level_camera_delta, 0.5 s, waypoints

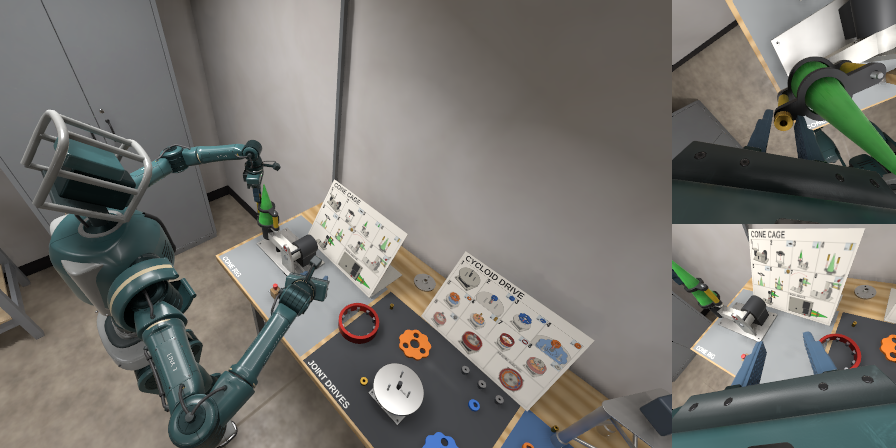R -24 789 628, 20 58 79, 97 0 -24, 53. L -279 848 1087, -2 100 -1, 1 -1 -100, 31. Base. Camera 1088, 3 67 74, 100 -5 0

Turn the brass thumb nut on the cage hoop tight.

R500501500 L501500500498594500485 B500500500
